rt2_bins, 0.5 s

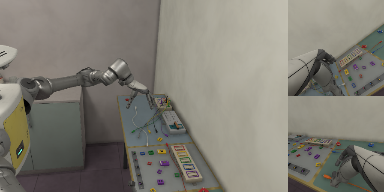R 645 -145 69, -4 61 -79, 100 6 -1, 9, tips 17 33 122, 18 69 124, 7 47 80, -11 43 71. L 637 223 334, 0 0 -100, -100 0 0, 104, tips 9 10 133, 25 -112 135, 7 -113 135, -11 -113 131. Base. Camera 445 -836 901, 18 89 -42, 98 -17 5

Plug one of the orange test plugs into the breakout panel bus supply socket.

0 131 126 102 129 128 129 232 128 128 128 128 128 128 128 128 128 128 128 128 128 128 128 128 128 128 0 128 128 128 128 128 128 128 128 128 128 128 128 128 128 128
